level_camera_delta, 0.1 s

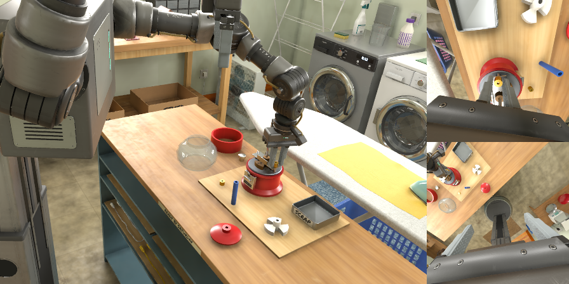R 36 249 824, 0 100 0, 7 0 -100, 110. L 263 696 1148, -2 100 5, -96 0 -27, 21. Base. Camera 828, 4 49 87, 100 -8 0

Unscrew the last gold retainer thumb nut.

R500500500 L499499501500548500491 B500500500
